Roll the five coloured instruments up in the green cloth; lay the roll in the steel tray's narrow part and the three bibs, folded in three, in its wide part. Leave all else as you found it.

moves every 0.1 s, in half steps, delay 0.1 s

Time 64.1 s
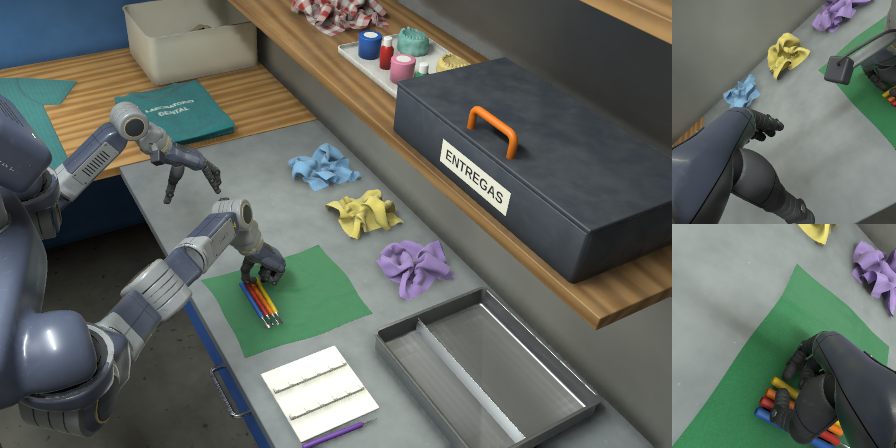C538 R471783549477597489586525545006t517532606i518561607m506544564r490541557l478541552e437714468 L431745584500600500411500455096t515512623i521394624m504394625r487393622l472396602e352737543

Rt500496500m500499507r500499506l500499504
Rt500499500i499502500m500500505r500499503l501498505
Rt500501500i500502501m500500502r500500502l501498503
Rt500502500m500500502r500500502l501499503
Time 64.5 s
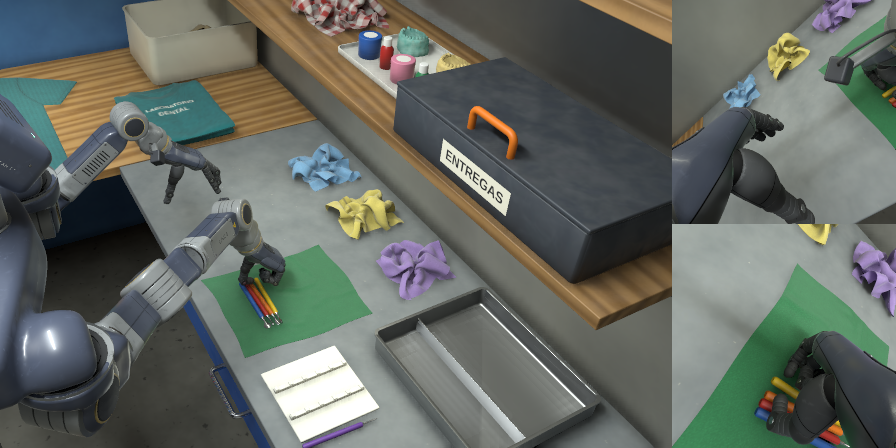C538 R471783549477597489586525545012t517527606i518564607m506543572r490540563l478540556e437714468 L431745584500600500411500455096t515512623i521394624m504394625r487393622l472396602e352737543

Ri500502501
Rr500500502
Rm500501501r500500502l500500501
R500496496
R501478497498502501500i499501500
R501460497498500501500
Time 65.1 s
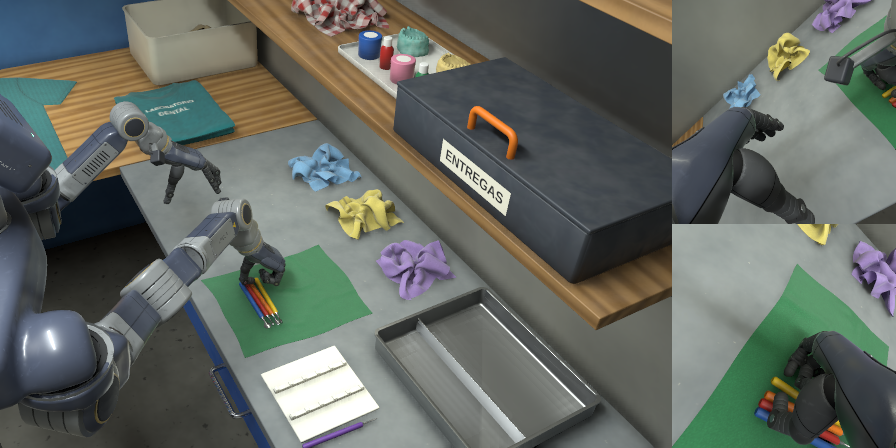C538 R471782549477597489586525545011t517529606i518566608m506544574r490540566l478539560e437714468 L431745584500600500411500455096t515512623i521394624m504394625r487393622l472396602e352737543

R504454484501496497500i500499500
R506458471502492496500
R507462465502492496500e448530491
R516464456503488494500
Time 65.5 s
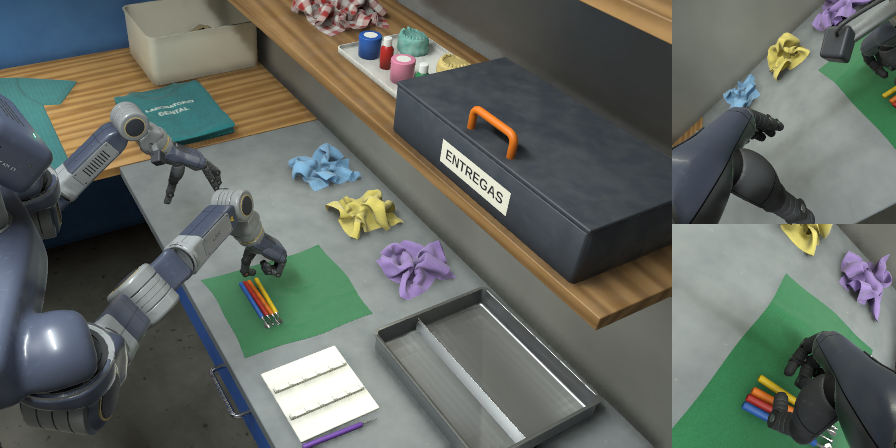C538 R472774547479597488585524547011t517529606i517566608m506544574r490540566l478539560e429718467 L431745584500600500411500455096t515512623i521394624m504394625r487393622l472396602e352737543

R524470439505480492500
R528478430507476491500
R531488423505472492500
R533494422504470495500
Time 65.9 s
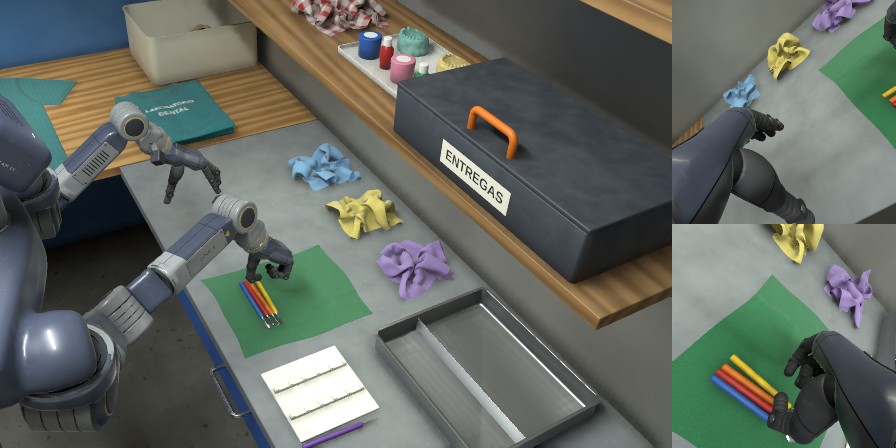C538 R477767535486598490579518559011t517529606i517565608m506544574r490540566l478539560e419727462 L431745584500600500411500455096t515512623i521394624m504394625r487393622l472396602e352737543

R532496425504470495500e493534476
R530496429504470495500e498528480
R529496432505468497500e508526482
R527498433503468498500e516522484
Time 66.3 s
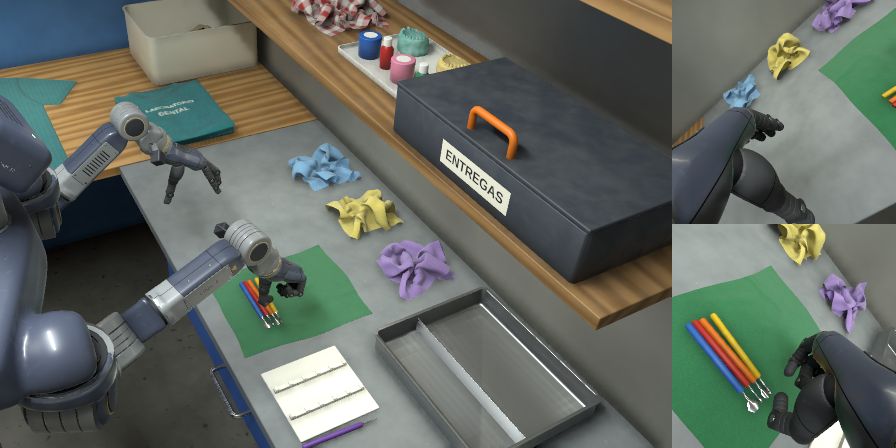C538 R484767519492599491564512576011t517529606i517565608m506544574r490540566l478539560e416736456 L431745584500600500411500455096t515512623i521394624m504394625r487393622l472396602e352737543

R529498434503470498500
R528498437503470498500
R526498438503468498500
R525498436504468500500
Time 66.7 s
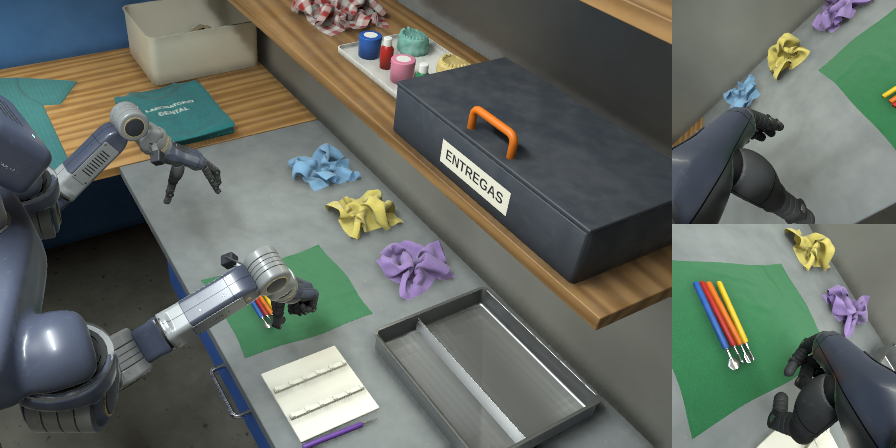C538 R491766505495600493544508589011t517529606i517565608m506544574r490540566l478539560e421741452 L431745584500600500411500455096t515512623i521394624m504394625r487393622l472396602e352737543

R527498435504468500500
R528500437504468500500e537502496
R526500438504470500500e539500500
R526498438504470500500e545500497
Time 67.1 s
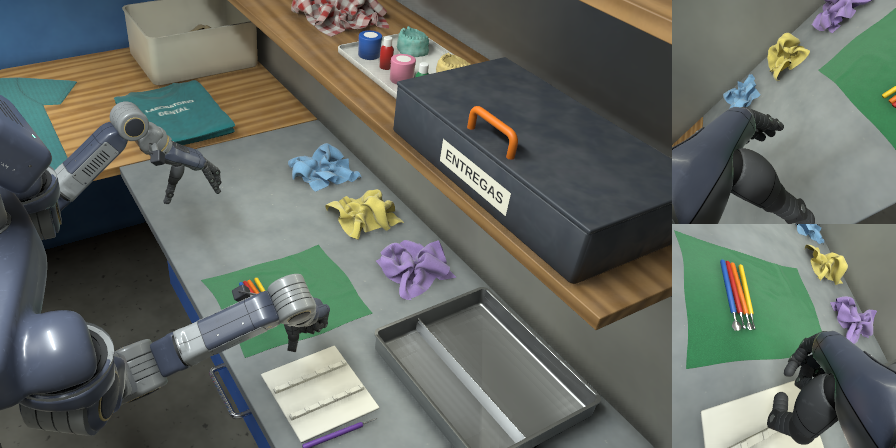C538 R497766491498600495521505598011t517529606i517565608m506544574r490540566l478539560e428743450 L431744584500600500411500455096t515512623i521394624m504394625r487393622l472396602e352737543

R528498437503468498500
R528498437502468499500
R529500434503470501500
R525500441503472501500
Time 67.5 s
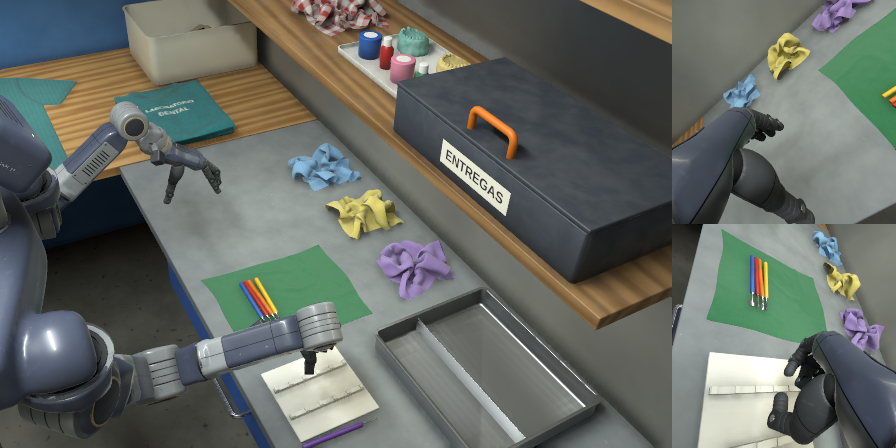C538 R504766476499600498494502600011t517529606i517565608m506544574r490540566l478539560e442744448 L431745584500600500411500455096t515512623i521394624m504394625r487393622l472396602e352737543

R519500454502478499500
R515498466502484499500
R520496467501488497500e525468522
R520498463499488498500e517414569
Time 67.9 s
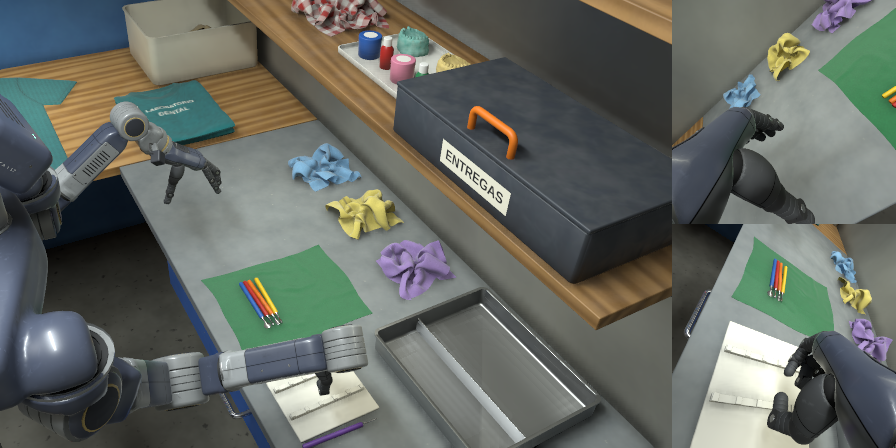C538 R509766466500600500478500598011t517529606i517565608m506544574r490540566l478539560e449741448 L431745584500600500411500455096t515512623i521394624m504394625r487393622l472396602e352737543

R516508453499480503500e533390571
R521518441499472503500e554408536
R525534436500472500500e558460496
R525550444500478500500e544504472
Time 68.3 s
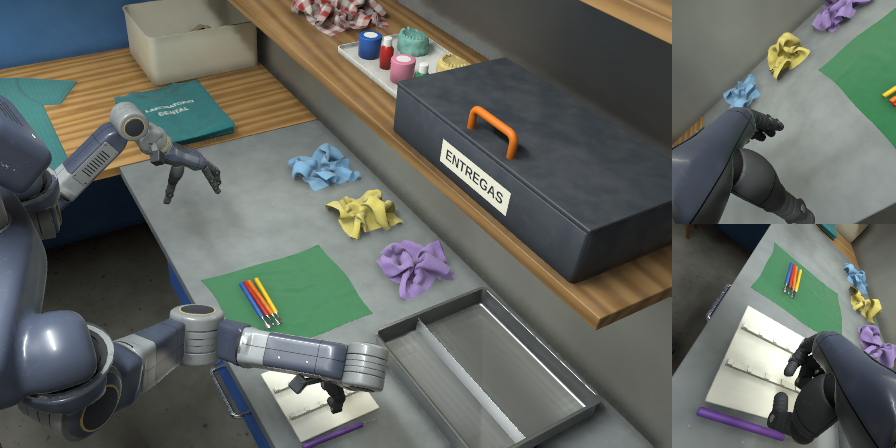C538 R513768457500600500465500594011t517529606i518565608m506544574r490540566l478539560e456724457 L431745584500600500411500455096t515512623i521394624m504394625r487393622l472396602e352737543

R515556463499488498500e523522472
R505552485499496498500
R500538496
R499522498
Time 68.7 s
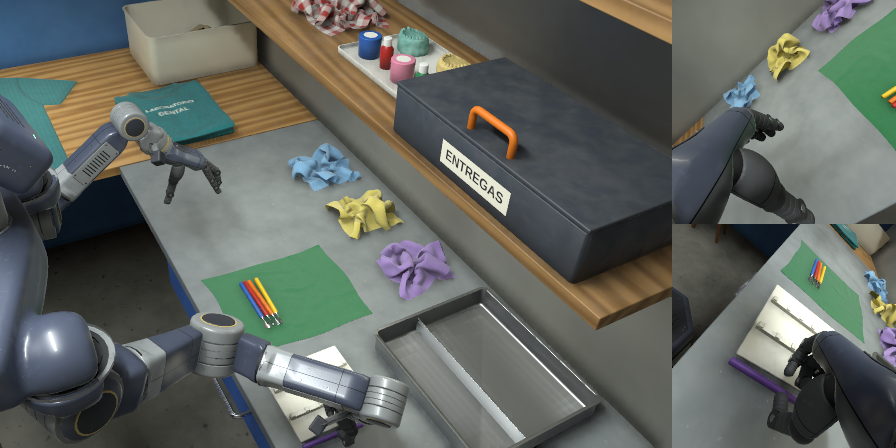C538 R517780449500600500455500589011t517529606i517565608m506544574r490540566l478539560e462727452 L431744584500600500411500455096t515512623i521394624m504394625r487393622l472396602e352737543

R499510498
hold
hold
R501500495
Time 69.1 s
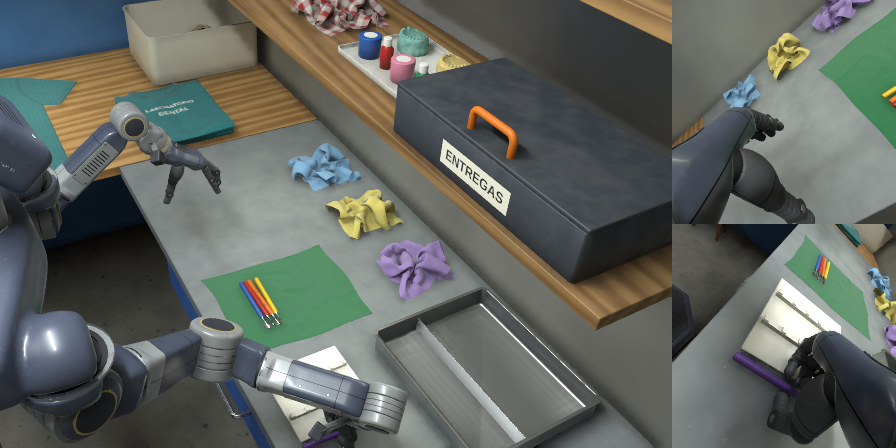C538 R517783449500600500455500589011t517529606i518565608m506544574r490540566l478539560e462728451 L431745584500600500411500455096t515512623i521394624m504394625r487393622l472396602e352737543

R502500492
R504502491
R503502489
R505504488
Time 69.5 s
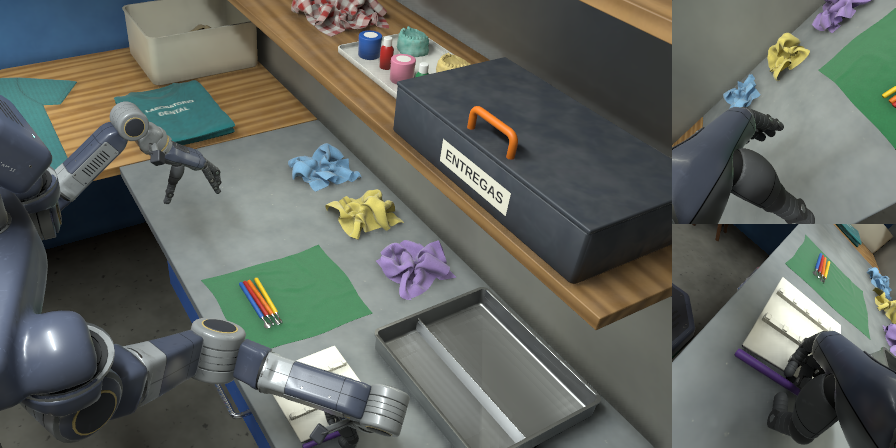C538 R517783448500600500455500589011t517529606i518565608m506544574r490540566l478539560e463729450 L431745584500600500411500455096t515512623i521394624m504394625r487393622l472396602e352737543

R505506488
R504504486
R504504486
R504504486i500499500
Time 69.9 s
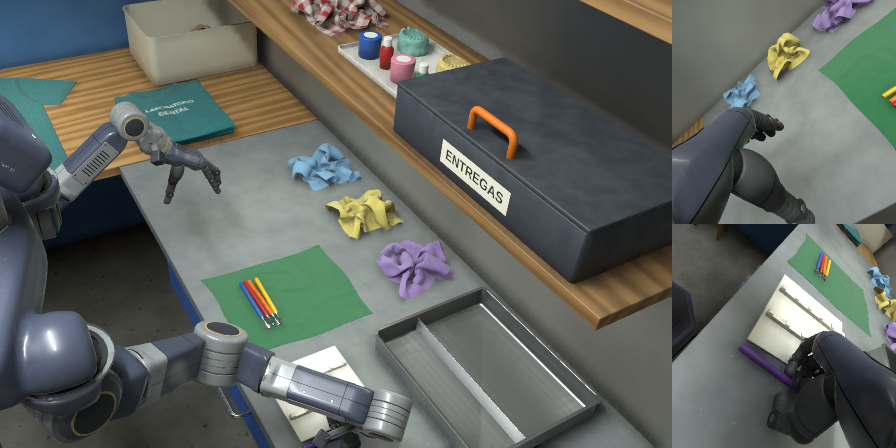C538 R518784446500600500455500589011t517529606i518565608m506544574r490540566l478539560e464729449 L431745584500600500411500455096t515512623i521394624m504394625r487393622l472396602e352737543

R505502488
R505502488
R504502491
hold
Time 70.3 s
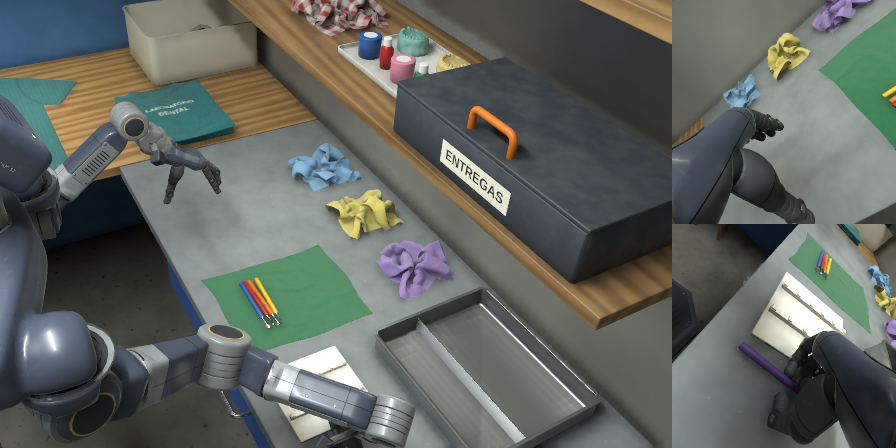C538 R519784444500600500455500589010t517529606i518565608m506544574r490540566l478539560e465729448 L431745584500600500411500455096t515512623i521394624m504394625r487393622l472396602e352737543

R500500496
hold
hold
hold
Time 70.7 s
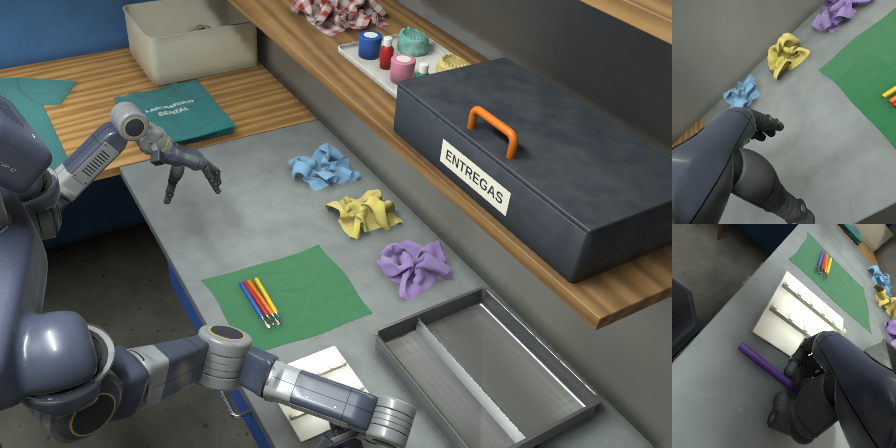C538 R519784444500600500455500589010t517529606i518565608m506544574r490540566l478539560e466729448 L431745584500600500411500455096t515512623i521394624m504394625r487393622l472396602e352737543

hold
R497500499500502500500
R495502503500508500500
R495502503500510500500
Ri499502501
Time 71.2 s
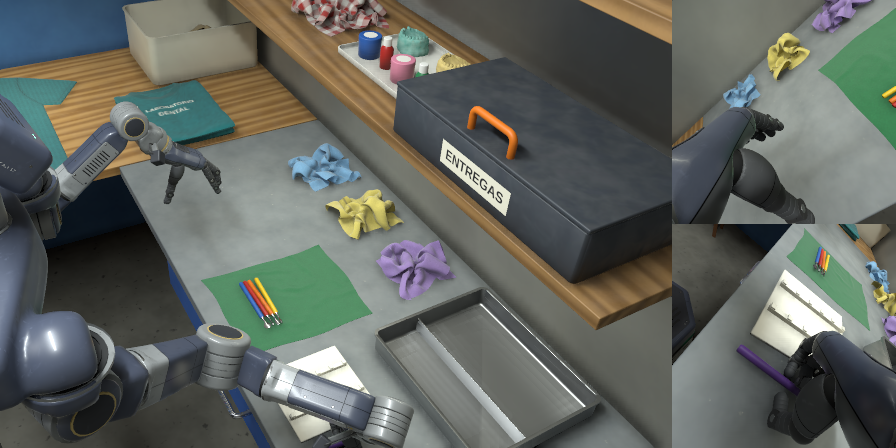C538 R519784444500600500459500591010t517529606i518563607m506544574r490540566l478539560e465729448 L431744584500600500411500455096t515512623i521394624m504394625r487393622l472396602e352737543

R497502499
hold
Ri499503501
hold
Ri499504501
Rt500505500i500497501
hold
Ri500496501
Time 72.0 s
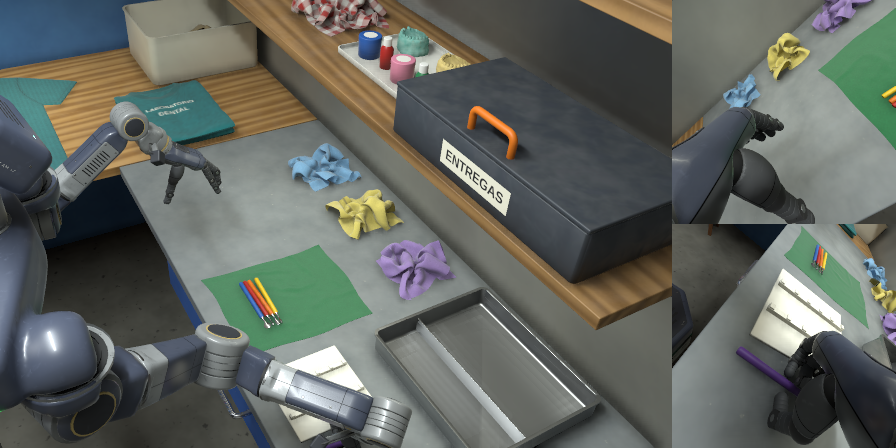C538 R519784444500600500460500592009t517529606i518564607m506544574r490540566l478539560e464730449 L431745584500600500411500455096t515512623i521394624m504394625r487393622l472396602e352737543

R498504497t500503500i500495500
hold
R500502496i500495500
Rt500502500
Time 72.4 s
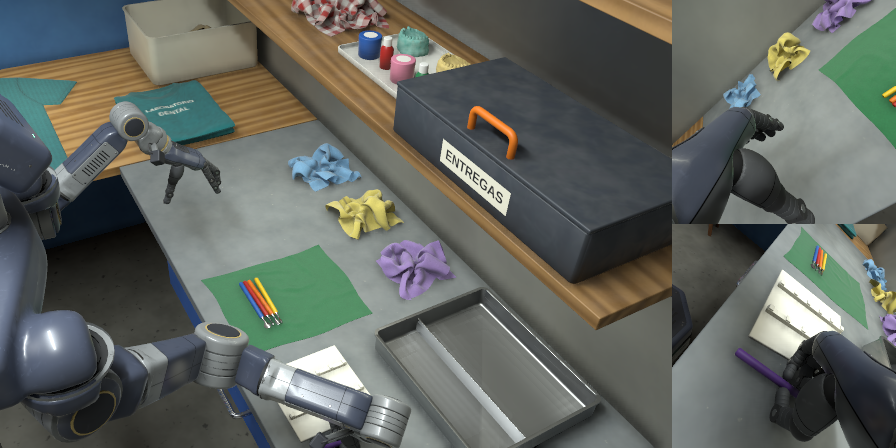C538 R519784445500600500460500592002t517535606i518560607m506544574r490540566l478539560e464730449 L431745584500600500411500455096t515512623i521394624m504394625r487393622l472396602e352737543

Ri500495500
Rt500501500i500501500
Rt501500499i501498499m500500499r500500499
Rt501502498i501497498m500500497r500500497l501500497
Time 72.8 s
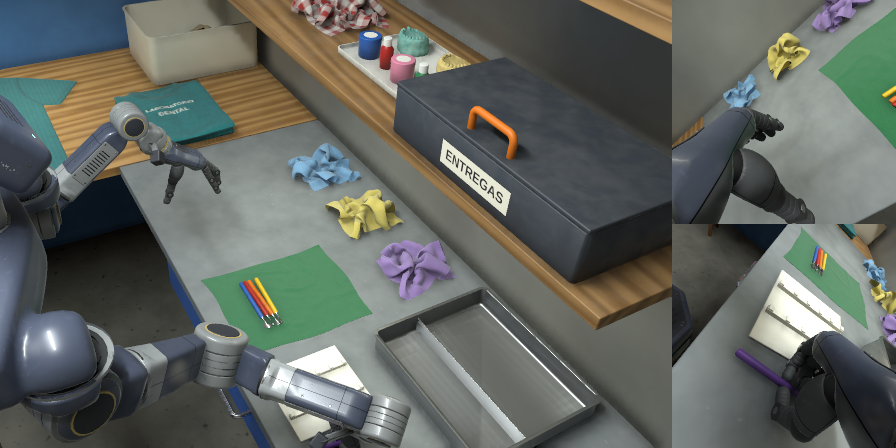C538 R519784445500600500460500592000t517536607i518558608m506544574r490540566l478539560e464730449 L431745584500600500411500455096t515512623i521394624m504394625r487393622l472396602e352737543

hold
R500500496i500496499m500500497r500500497
Rm500500497r500500497l501500497
Rt500502499m500500497
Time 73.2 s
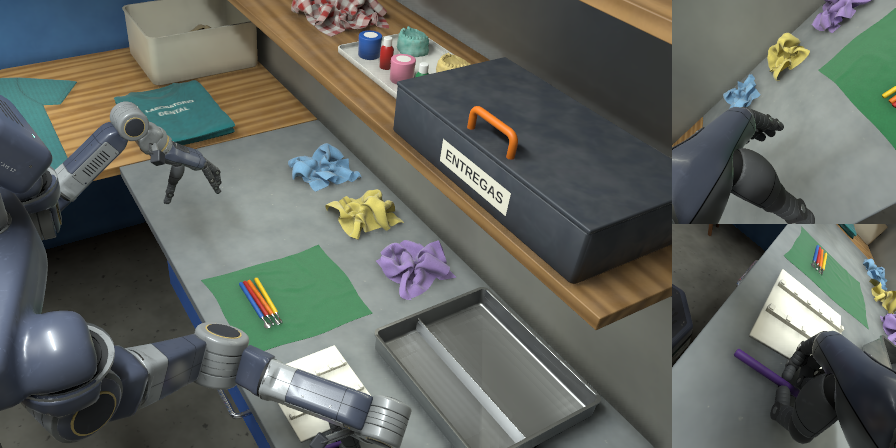C538 R519784444500600500460500592000t518536606i519557607m506544571r490540563l479539557e464730449 L431745584500600500411500455096t515512623i521394624m504394625r487393622l472396602e352737543

Rt500503499m500500497r500500497
Rm500500497r500501497l500501498
Rm500500497
Rm500500497
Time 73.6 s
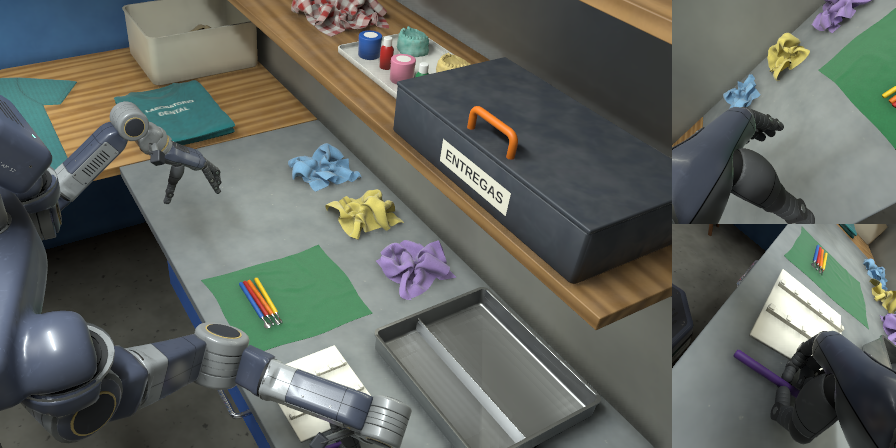C538 R519784444500600500460500592000t517536606i519556607m507544567r490540560l479540554e464730449 L431745584500600500411500455096t515512623i521394624m504394625r487393622l472396602e352737543

Rr500501499l500501499
hold
hold
R499494498
R498486497
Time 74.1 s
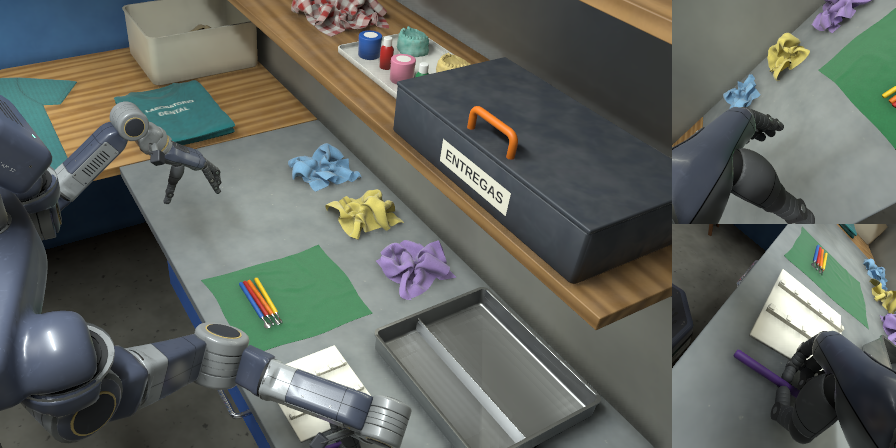C538 R519784444500600500460500592000t517536606i519556607m507544564r490541558l479541553e464730449 L431745584500600500411500455096t515512623i521394624m504394625r487393622l472396602e352737543

R499480498
R499480498i500497499r499501499
R499482498
R499482498t500503499
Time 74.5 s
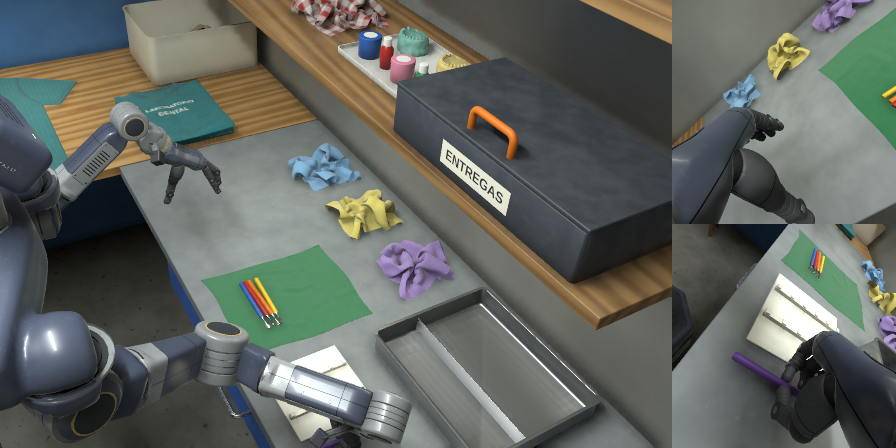C538 R519781444500600500460500592000t518536606i519556607m507544564r490542558l479541553e464729449 L431745584500600500411500455096t515512623i521394624m504394625r487393622l472396602e352737543

R499480498i501496498
R499482498
R498490497
R498496497
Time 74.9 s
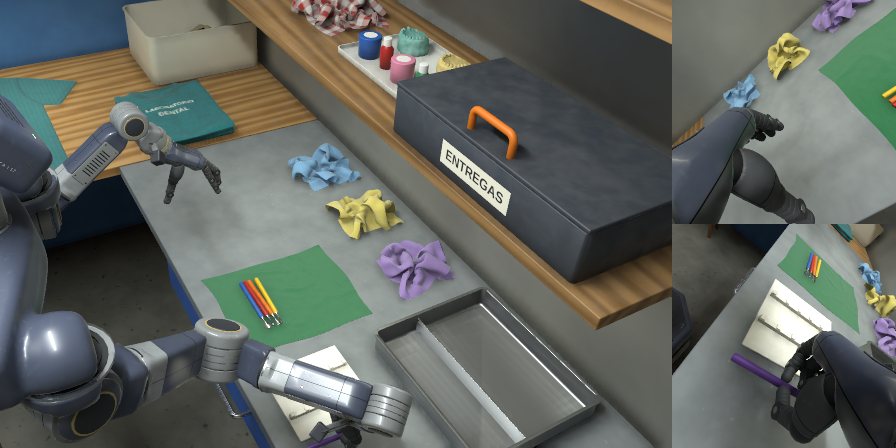C538 R519777444500600500460500592000t517536606i519556608m507544564r490542557l478541552e464727450 L431745584500600500411500455096t515512623i521394624m504394625r487393622l472396602e352737543

hold
hold
R495486508500506500500
R489474521500510500500
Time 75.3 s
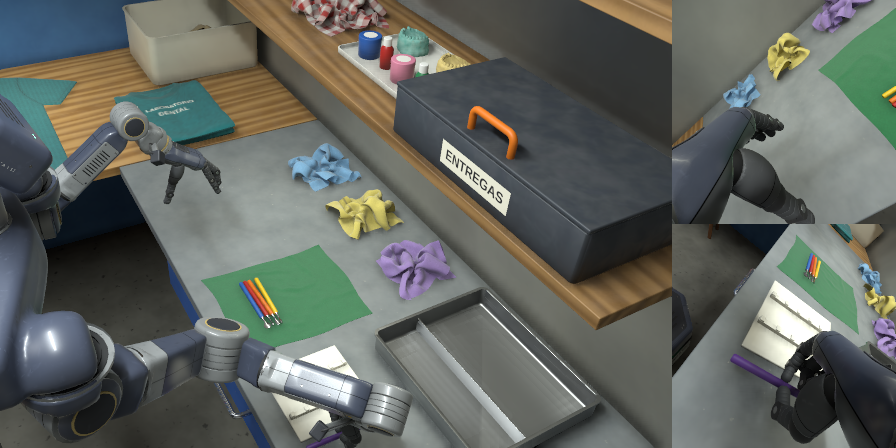C538 R518775445500600500462500592000t517536606i519556608m507544564r490542557l478541552e464727451 L431745584500600500411500455096t515512623i521394624m504394625r487393622l472396602e352737543

R483474534502516499500e472482531
R478478545502524499500e460480535
R474486550498526501500e450486534
R477492551498526501500e448488531
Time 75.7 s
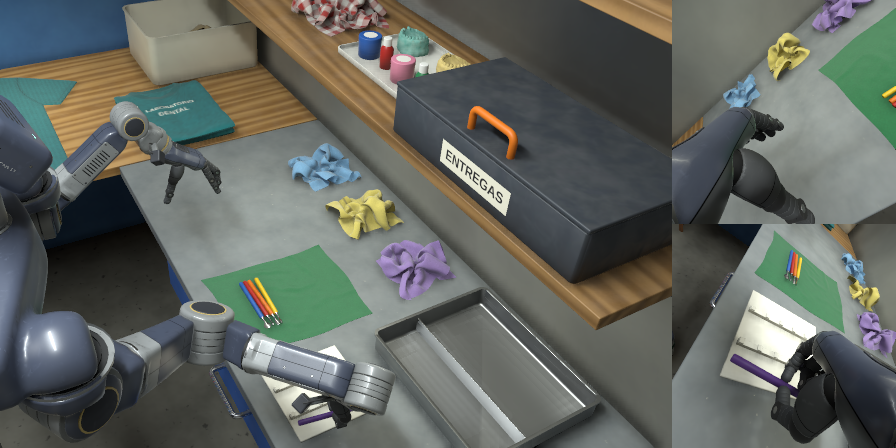C538 R514770455500600500477500597000t517536606i519556608m507544564r490542557l478541552e455723458 L431744584500600500411500455096t515512623i521394624m504394625r487393622l472396602e352737543

R478496550498526501500e446490527
R477496548497526499500e444490524
R476496549497526499500e442490523
R477496551497524499500e444488519
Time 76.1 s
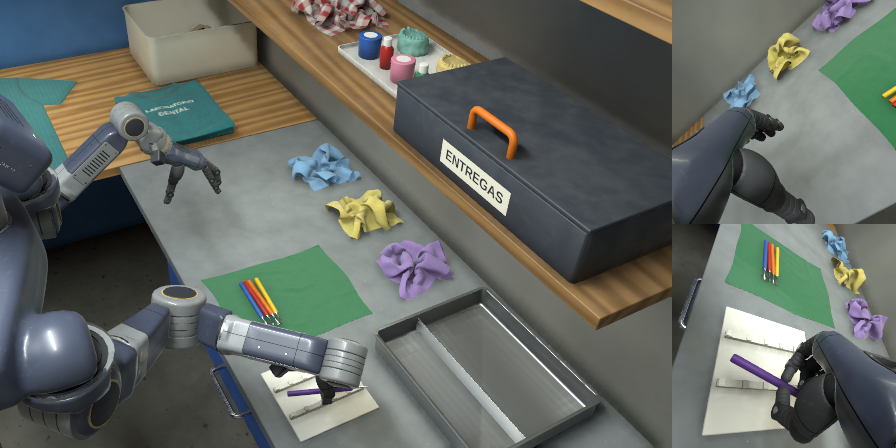C538 R510770465500600498494502600000t517536606i519556608m507544564r490542557l478541552e446722462 L431745584500600500411500455096t515512623i521394624m504394625r487393622l472396602e352737543

R478496550496524500500
R478498550496526500500
R477498551496526500500
R478498553496526500500e447488508
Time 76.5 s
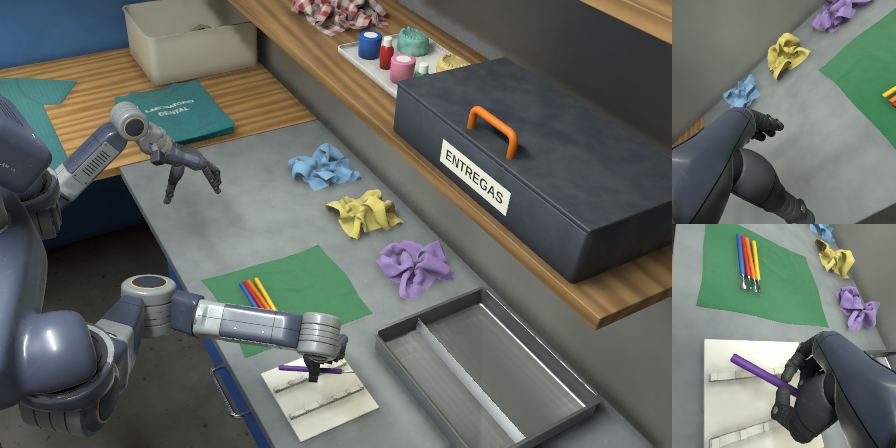C538 R505770477498600494514506599000t517536606i519556608m507544564r490542557l478541552e433720466 L431745584500600500411500455096t515512623i521394624m504394625r487393622l472396602e352737543

R478498553497526499500e450486506
R477498551497524499500e451488503
R477498551496524500500
R478498553496526500500
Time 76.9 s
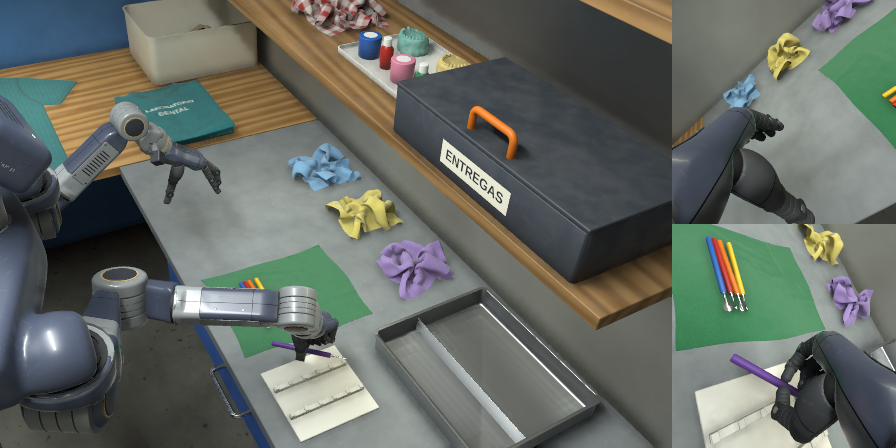C538 R499769490496600491535509593000t517536606i519556608m507544564r490542557l478541552e419716467 L431745584500600500411500455096t515512623i521394624m504394625r487393622l472396602e352737543

R478498553497526499500
R477500551498526501500
R478500550497526502500e477486500
R479500552497526502500e482484501
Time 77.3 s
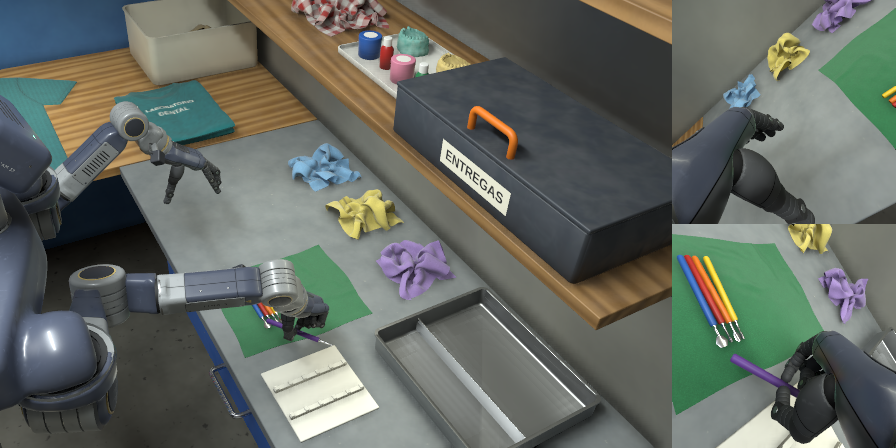C538 R494770502493599489553512584000t517536606i519556608m507544564r490542557l478541552e412714467 L431744584500600500411500455096t515512623i521394624m504394625r487393622l472396602e352737543

R478500553498526504500e484488500
R477502551498526504500e491494501
R475502552498526504500e496496500
R476500554498526504500e501494502
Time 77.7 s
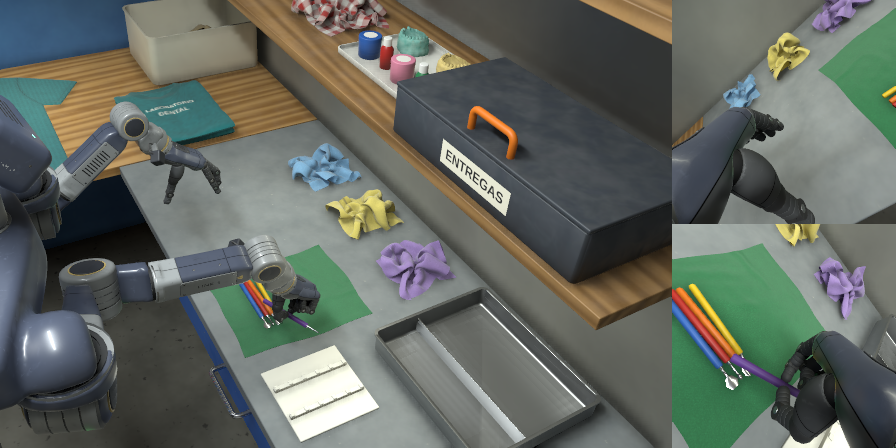C538 R490770513489599489567516573000t517536606i519556608m507544564r490542557l478541552e410713467 L431745584500600500411500455096t515512623i521394624m504394625r487393622l472396602e352737543

R477502555498526504500e509494504
R476504558498526504500
R475504559496524505500
R473508560496524505500
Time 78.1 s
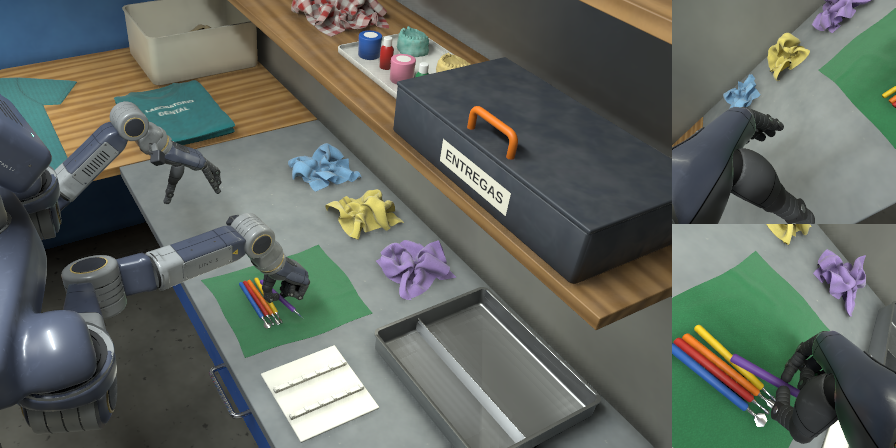C538 R484771528483598488580521556000t517536606i519556608m507544564r490542557l478541552e413712468 L431745584500600500411500455096t515512623i521394624m504394625r487393622l472396602e352737543

R475520559497522506500
R478530553497516506500
R486536531500510504500
R493538511
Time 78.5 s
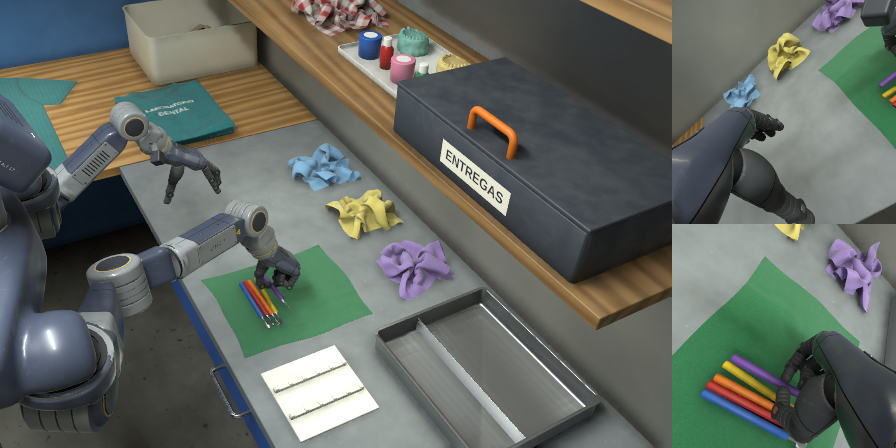C538 R479778540478597488585525545000t517536606i519556608m507544564r490542557l478541552e423712469 L431745584500600500411500455096t515512623i521394624m504394625r487393622l472396602e352737543

R496530500
R496516498500500500500
hold
R499500498
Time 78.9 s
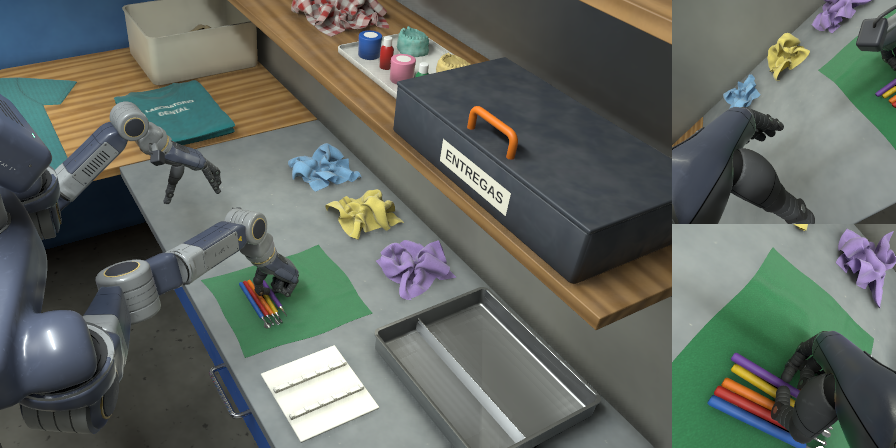C538 R479782540477597488586526545000t517536606i519556608m507544564r490542557l478541552e425714468 L431744584500600500411500455096t515512623i521394624m504394625r487393622l472396602e352737543

hold
hold
R500498496
Rt501502499
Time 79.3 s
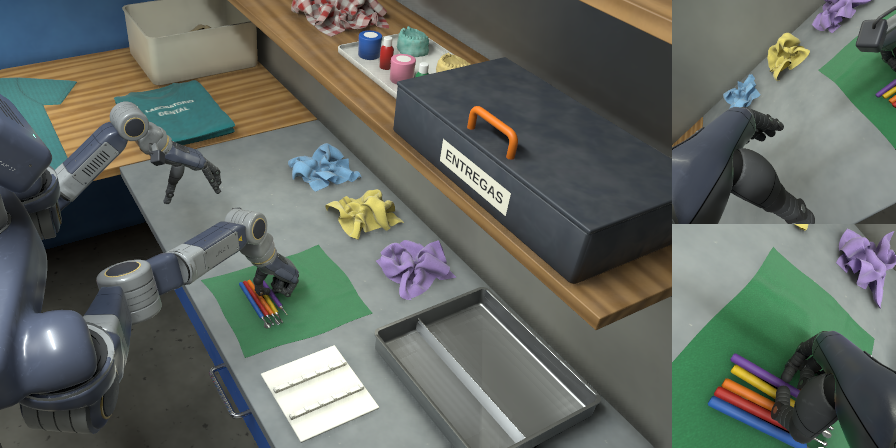C538 R479782540477597488586526545000t517536606i519556608m507544564r490542557l478541552e425714468 L431745584500600500411500455096t515512623i521394624m504394625r487393622l472396602e352737543

Rt500501500i500499500
Rt500499500i500501500
Rt500498500i500502500
Rt500496500i500504500
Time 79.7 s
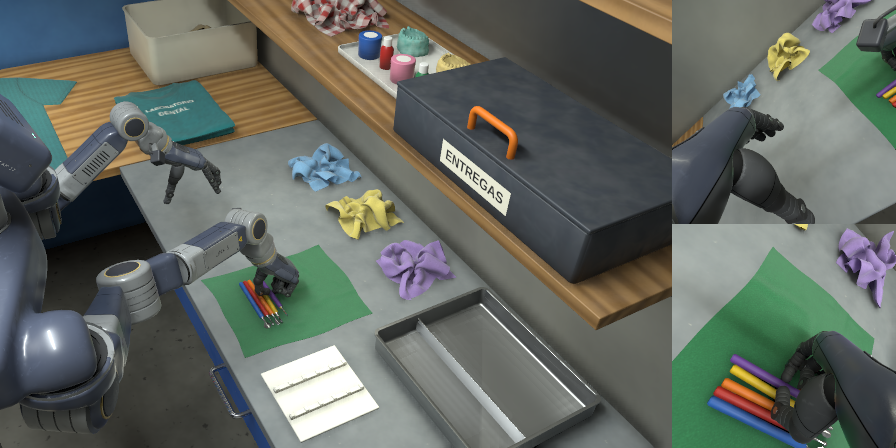C538 R479782540477597488586526545000t518535606i519557608m507544564r490542557l478541552e425714468 L431745584500600500411500455096t515512623i521394624m504394625r487393622l472396602e352737543

Rt500495500i500505500
Rt500495501i499507500m500499504r500498503l500498502
Rm500500506r501497504l500499504
Rt500498500m500500506r500499506
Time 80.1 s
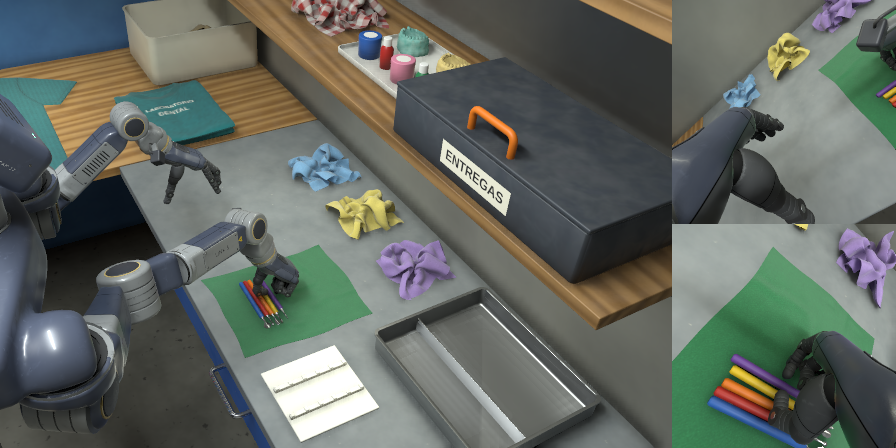C538 R479782540477597488586526545008t517530606i518563608m507543566r490541559l478540554e425714468 L431745584500600500411500455096t515512623i521394624m504394625r487393622l472396602e352737543

Rm500500506r500500505l501500502
Rt500499500l500500502
Rr500500502
Rr500500502l500500502
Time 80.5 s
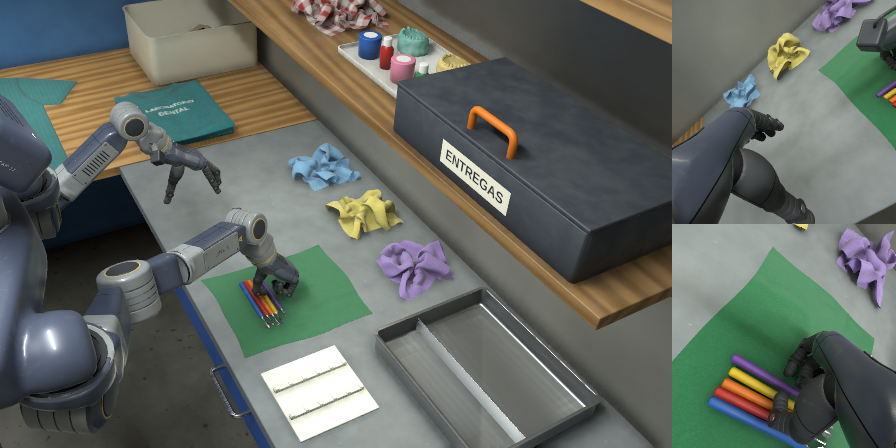C538 R479782540477597488586526545010t518529606i518565608m507543573r490540565l478540557e425714468 L431745584500600500411500455096t515512623i521394624m504394625r487393622l472396602e352737543

hold
Rm500500501
R498496497
R498482497l501499501
R500464496e490478506
R498450485502500496500
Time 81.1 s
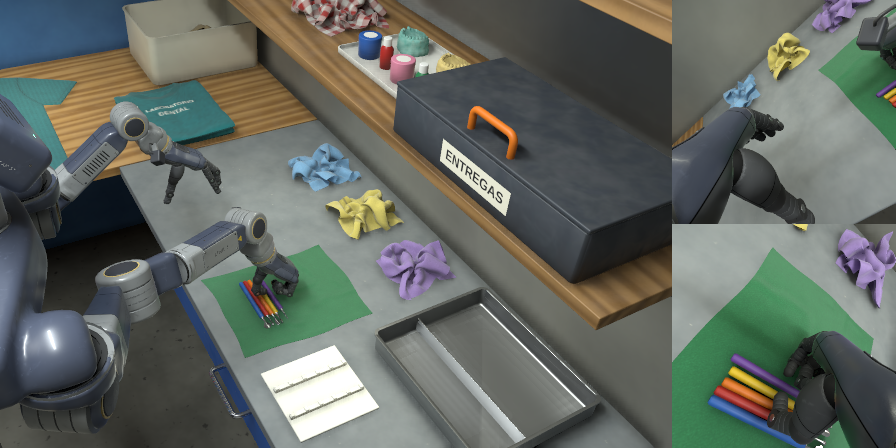C538 R479781540477597488586526545010t518529606i518565608m507543574r490540566l478540559e424714469 L431745584500600500411500455096t515512623i521394624m504394625r487393622l472396602e352737543

R494446471505498492500
R493454453508496486500
R493466437510496482500
R492478428509496483500
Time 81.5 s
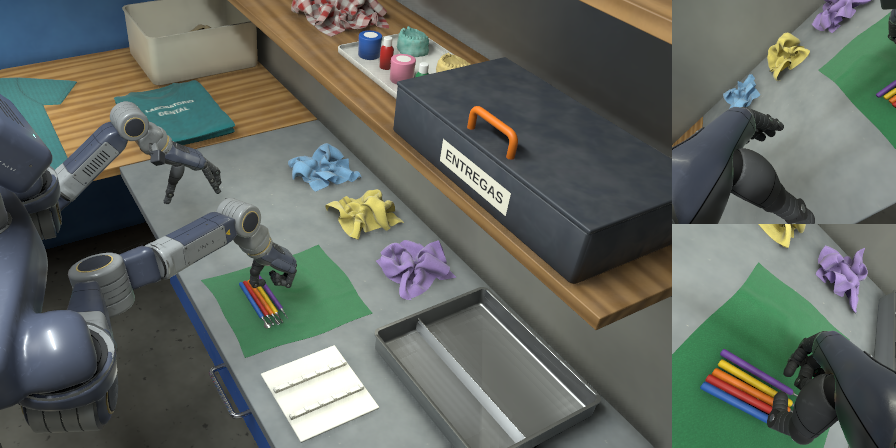C538 R478770533485599493586516548010t518529606i518565608m507543574r490540566l479539560e406713466 L431745584500600500411500455096t515512623i521394624m504394625r487393622l472396602e352737543

R496484426507496484500
R496490426506496487500e441518467
R494492427506496490500e448514468
R493494437503498494500e460514472
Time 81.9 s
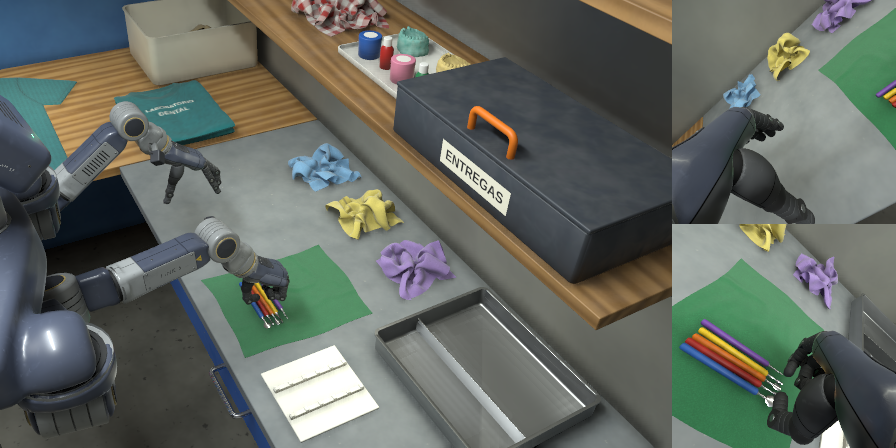C538 R477767517496600499586504551010t518529606i518565608m507543574r490540566l479539560e392718458 L431744584500600500411500455096t515512623i521394624m504394625r487393622l472396602e352737543

R493496449501500495500e472512477
R494498459501498497500
R496498470
R497500483500500500500
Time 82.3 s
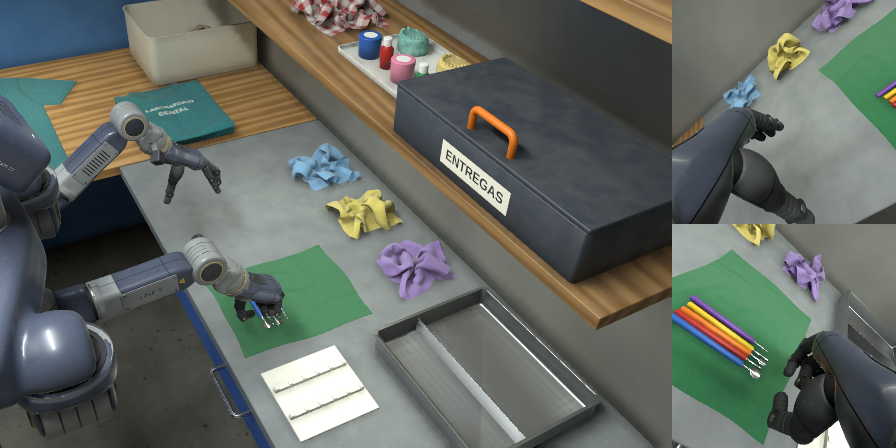C538 R476766507500600500585500553010t518529606i518565608m507543574r490540566l479539560e387720454 L431744584500600500411500455096t515512623i521394624m504394625r487393622l472396602e352737543

hold
hold
hold
Rt500497504i499504506m499500504r500500501
Rt500487514i499517515m499503520r500498511l500499504
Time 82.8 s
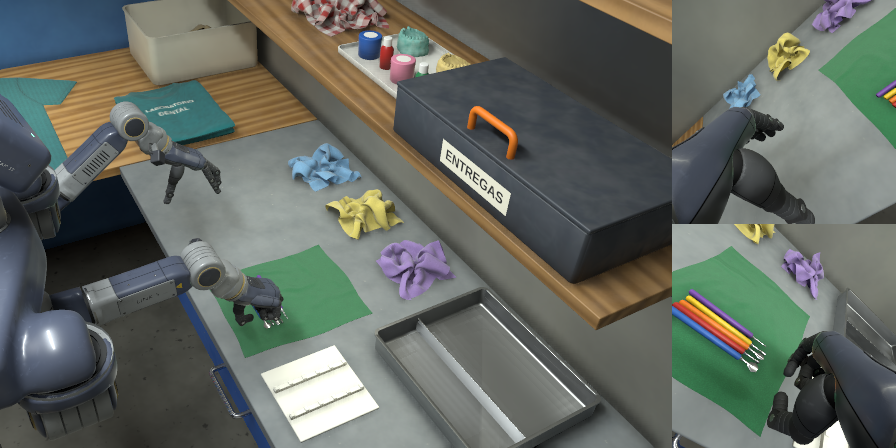C538 R476766506500600500585500553010t518529606i518565608m507543574r490540566l479539560e386720454 L431745584500600500411500455096t515512623i521394624m504394625r487393622l472396602e352737543

Rt500473518i501532517m498524542r498512541l500501526
Rt500468513i503535509m498555545r496539553l497524546
Rt499474504i504522501m499553530r497565541l492559540
Rt498485499i503509498m500537509r499549518l491564517
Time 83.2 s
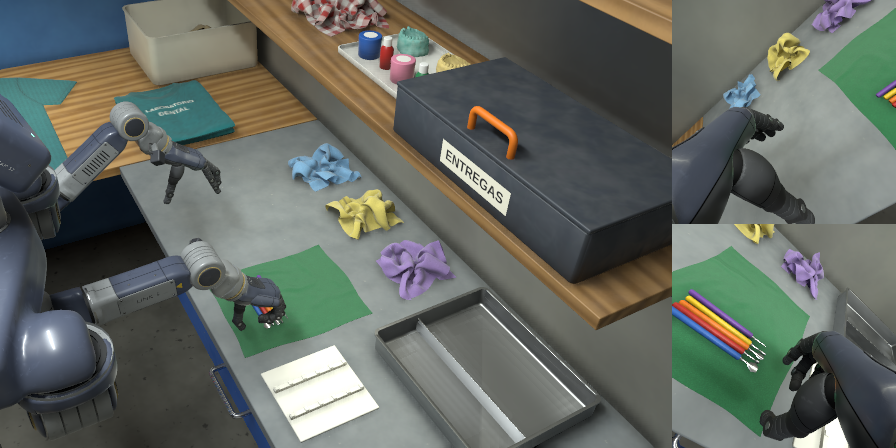C538 R476766506500600500585500553061t518504625i518597626m504564616r488549606l479539586e386720454 L431745584500600500411500455096t515512623i521394624m504394625r487393622l472396602e352737543

Rt498492498m500518500r501527501l496542497
Rr501513498l501513495
Rl501505497
hold
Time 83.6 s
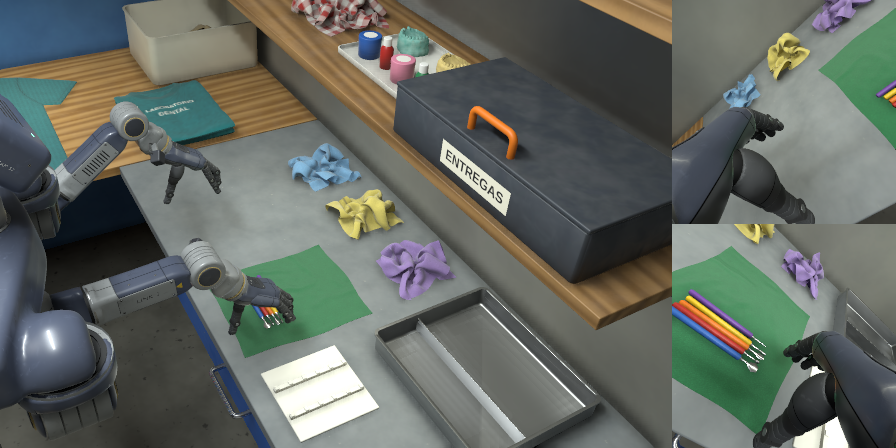C538 R476766506500600500585500553096t516488623i521602625m504605625r488604622l472602604e386720454 L431745584500600500411500455096t515512623i521394624m504394625r487393622l472396602e352737543

Rm500501500
hold
Rt500507501i500499500m500498500r500497500l500497502 Lt500498501i500502501m500502500r500503500l500502501
Rt500515501i500491500m500489500r500489500l500491505 L503498489t500490501i500510501m500511500r500511500l500508504
R500500496t500516501i500491500m500488500r500488500l500490505 L507500480t500489501i500511501m500512500r500512500l500508504
